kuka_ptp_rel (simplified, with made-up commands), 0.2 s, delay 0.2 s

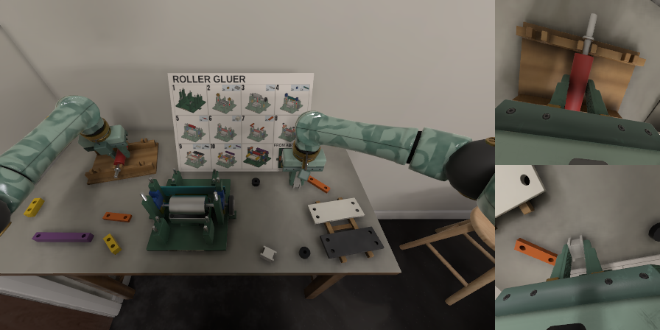R joints 84 27 -94 77 105 -91 80, 554 -154 19, 0 0 -100, 0 100 0, 22. L joints 65 38 -45 56 79 -93 -132, 647 421 43, 25 5 -97, 22 -97 0, 28. Torso joints 283. Base. Head 0 49. Camera 167 0 535, 66 0 -75, 0 -100 0

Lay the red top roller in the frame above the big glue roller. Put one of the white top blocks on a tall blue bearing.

R: PTP_REL {A1 0.01, A2 0.03, A3 -0.01, A4 0.05, A5 0.00, A6 0.00, A7 0.02}
R: GRIP(0.0)
L: PTP_REL {A1 0.27, A2 0.45, A3 0.15, A4 1.04, A5 0.64, A6 -1.23, A7 0.87}
L: GRIP(0.0)
